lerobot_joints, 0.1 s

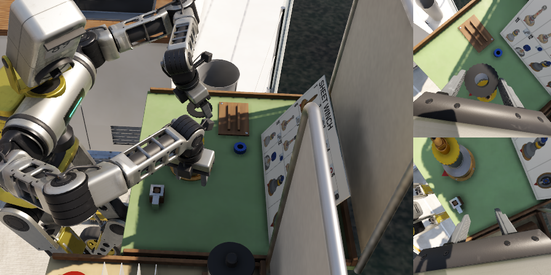R joints 121 29 -111 96 -59 74 -27, 442 -69 183, 1 17 -98, 100 -6 0, 56. L joints 103 39 -81 117 -90 112 125, 400 173 195, 23 26 -94, 76 -65 0, 73. Torso joints 404. Base. Camera 637 -815 1184, -14 66 -74, 97 25 3
{"right_j1.pos": 121.5, "right_j2.pos": 28.5, "right_j3.pos": -110.7, "right_j4.pos": 96.1, "right_j5.pos": -58.8, "right_j6.pos": 74.2, "right_j7.pos": -26.6, "right_grip.pos": 51, "left_j1.pos": 102.8, "left_j2.pos": 39.0, "left_j3.pos": -81.4, "left_j4.pos": 117.2, "left_j5.pos": -90.0, "left_j6.pos": 112.4, "left_j7.pos": 124.9, "left_grip.pos": 66, "t1.pos": 404.2, "forward.pos": 0.0, "left.pos": 0.0, "turn_left.pos": 0.0}

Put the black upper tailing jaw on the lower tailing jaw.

{"right_j1.pos": 121.5, "right_j2.pos": 28.5, "right_j3.pos": -110.6, "right_j4.pos": 96.1, "right_j5.pos": -58.8, "right_j6.pos": 74.2, "right_j7.pos": -26.6, "right_grip.pos": 51, "left_j1.pos": 107.9, "left_j2.pos": 31.2, "left_j3.pos": -88.5, "left_j4.pos": 114.0, "left_j5.pos": -85.7, "left_j6.pos": 108.4, "left_j7.pos": 135.5, "left_grip.pos": 57, "t1.pos": 403.9, "forward.pos": -0.2, "left.pos": 0.0, "turn_left.pos": 0.0}
